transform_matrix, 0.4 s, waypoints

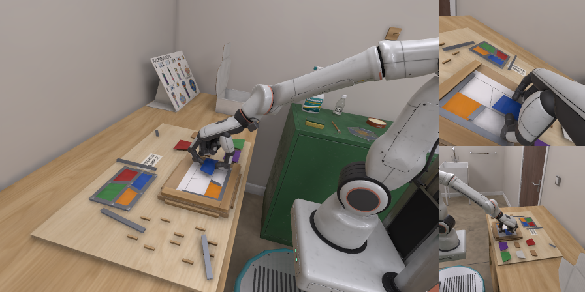R 509 -49 39, 1 12 -99, 100 -3 1, 22, tips 24 37 155, 24 96 156, 9 64 90, -15 61 80, -31 59 72. Base. Camera 391 541 484, 13 -85 -51, -97 -22 12
matrix: 0.028 1.000 0.012 0.509 0.992 -0.029 0.124 -0.049 0.124 0.008 -0.992 0.039; gripper: 0.022; thumb: 0.024 0.037 0.155; index: 0.024 0.096 0.156; middle: 0.009 0.064 0.090; ring: -0.015 0.061 0.080; little: -0.031 0.059 0.072
base: 0.000 0.000 0.000

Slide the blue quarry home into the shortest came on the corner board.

matrix: 0.026 1.000 0.010 0.507 0.991 -0.027 0.132 -0.041 0.132 0.006 -0.991 0.027; gripper: 0.007; thumb: 0.024 0.042 0.153; index: 0.025 0.091 0.155; middle: 0.009 0.064 0.089; ring: -0.015 0.062 0.079
base: 0.000 0.000 0.001
